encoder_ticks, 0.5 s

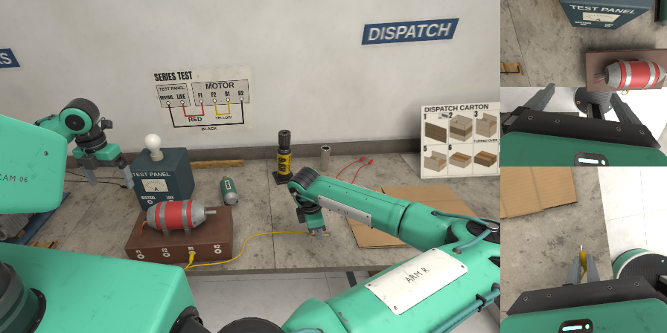R joints 89 58 -100 110 -106 90 -46, 547 -359 74, 5 -26 -96, -99 -17 0, 12. L joints 81 50 -57 118 97 -115 68, 488 245 273, 0 0 -100, 0 -100 0, 110. Torso joints 554. Base. Camera -16 -287 720, 80 18 -57, 18 -98 -6
3057,2713,909,3304,841,3071,1524,12,2969,2617,1395,3387,3151,736,2817,110,554,0,0,2048

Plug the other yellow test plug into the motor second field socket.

3072,2678,909,3455,826,3084,1486,0,2966,2618,1394,3388,3149,738,2816,110,556,0,0,2048
